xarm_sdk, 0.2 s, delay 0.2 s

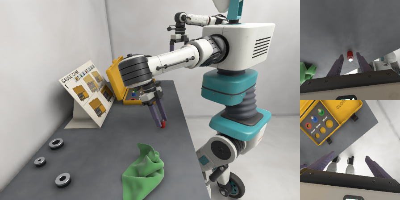R 435 -70 245, 0 0 -100, 0 -100 0, 128. L 198 326 34, -36 -11 -93, 31 -95 0, 53. Base. Camera -311 823 497, 69 -58 -43, -65 -76 -3
right.set_servo_cartesian([434.5, -69.9, 244.9, -180.0, 0.0, 0.0])
right.set_gripper_position(850)
left.set_servo_cartesian([197.9, 325.5, 33.6, -179.8, 21.9, 17.9])
left.set_gripper_position(352)
base.move(0.0, 0.0, 0.0)

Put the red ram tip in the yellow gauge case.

left.set_servo_cartesian([197.9, 325.3, 33.6, -179.8, 21.9, 18.2])
left.set_gripper_position(87)
base.move(-0.2, -0.1, 0.0)
